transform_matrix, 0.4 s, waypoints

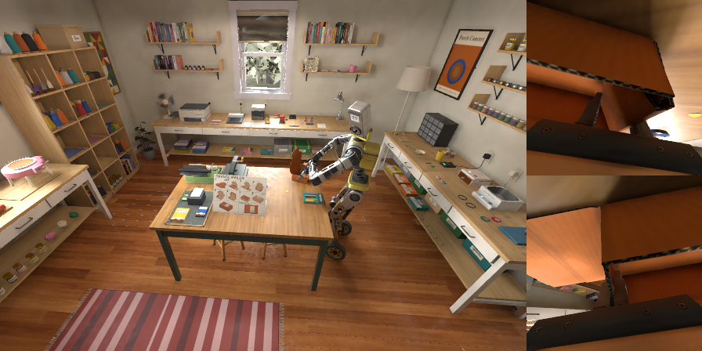R 475 -126 32, 58 4 -81, -7 100 -1, 2. L 471 90 35, 58 -1 -82, -1 100 -2, 43. Base. Camera -4 1769 1234, 37 -74 -56, -89 -45 0
right matrix: -0.810 -0.070 0.582 0.475 -0.060 0.998 0.037 -0.126 -0.583 -0.006 -0.813 0.032; gripper: 0.002
left matrix: -0.815 -0.010 0.579 0.471 -0.021 1.000 -0.011 0.090 -0.578 -0.021 -0.815 0.035; gripper: 0.043
base: 0.000 0.000 0.000

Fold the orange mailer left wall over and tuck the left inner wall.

right matrix: -0.810 -0.070 0.583 0.472 -0.065 0.997 0.031 -0.127 -0.584 -0.013 -0.812 0.022; gripper: 0.003
left matrix: -0.817 -0.012 0.576 0.472 -0.019 1.000 -0.006 0.093 -0.576 -0.016 -0.817 0.033
